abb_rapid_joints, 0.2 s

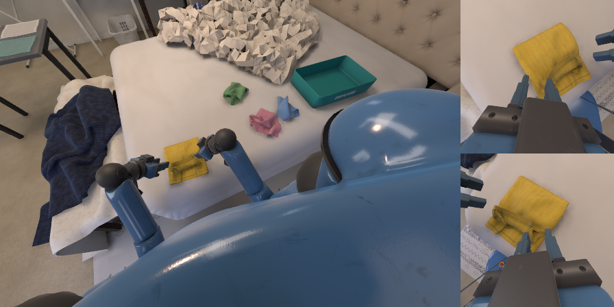R joints -16 -4 136 13 -99 -16, 445 -60 89, 46 36 -81, 62 -79 0, 31. L joints -2 0 132 25 -103 -32, 468 108 90, 40 -43 -81, -73 -68 0, 35. Torso joints 468. Base. Camera 88 -29 691, 42 -22 -88, -45 -89 0
T_ROB_R: MoveAbsJ [-16.0,-3.6,136.1,12.9,-98.6,-16.4], vmax, fine, tool0;
T_ROB_R: g_MoveTo 31.5;
T_ROB_L: MoveAbsJ [-2.4,0.2,132.0,24.9,-103.5,-32.4], vmax, fine, tool0;
T_ROB_L: g_MoveTo 35.2;
Set_torso [468.0];
Set_base [0.0,0.0,0.0];

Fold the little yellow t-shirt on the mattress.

T_ROB_R: MoveAbsJ [-14.7,-1.7,134.1,16.6,-100.3,-21.8], vmax, fine, tool0;
T_ROB_R: g_MoveTo 38.5;
T_ROB_L: MoveAbsJ [-0.9,1.5,130.3,29.4,-106.1,-38.5], vmax, fine, tool0;
T_ROB_L: g_MoveTo 38.2;
Set_base [0.1,0.0,0.0];
